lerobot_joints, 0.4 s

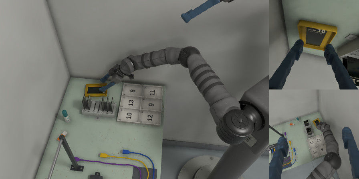R joints 162 -5 -94 60 -79 90 14, 382 217 721, 62 41 -67, 57 -82 3, 124. L joints 96 -20 130 66 -133 -23 44, 745 422 61, 42 51 -75, -81 58 -6, 49. Camera -121 816 1246, 49 -35 -80, -59 -81 0
{"right_j1.pos": 161.5, "right_j2.pos": -5.5, "right_j3.pos": -94.2, "right_j4.pos": 60.4, "right_j5.pos": -78.6, "right_j6.pos": 90.4, "right_j7.pos": 13.6, "right_grip.pos": 100, "left_j1.pos": 95.8, "left_j2.pos": -19.7, "left_j3.pos": 130.0, "left_j4.pos": 66.1, "left_j5.pos": -132.8, "left_j6.pos": -22.7, "left_j7.pos": 44.4, "left_grip.pos": 40}

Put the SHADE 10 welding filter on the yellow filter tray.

{"right_j1.pos": 161.5, "right_j2.pos": -5.5, "right_j3.pos": -94.2, "right_j4.pos": 60.4, "right_j5.pos": -78.7, "right_j6.pos": 90.3, "right_j7.pos": 13.6, "right_grip.pos": 100, "left_j1.pos": 109.0, "left_j2.pos": -20.1, "left_j3.pos": 136.6, "left_j4.pos": 77.5, "left_j5.pos": -135.0, "left_j6.pos": -21.2, "left_j7.pos": 36.6, "left_grip.pos": 62}
